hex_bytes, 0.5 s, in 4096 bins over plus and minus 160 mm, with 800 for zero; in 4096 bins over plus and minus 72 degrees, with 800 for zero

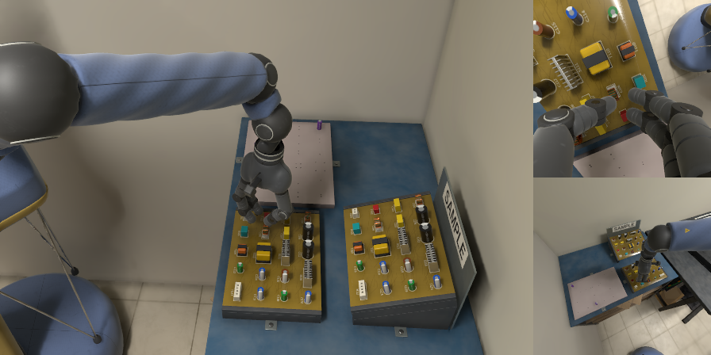R -8 855 823, -8 100 4, -86 -8 50, 14, tips 0 -19 176, 15 17 178, -15 17 178. Base. Camera 928, 0 67 74, 100 0 0

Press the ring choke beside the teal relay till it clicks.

817807874800800800E8E800800800800800800800800800800800800
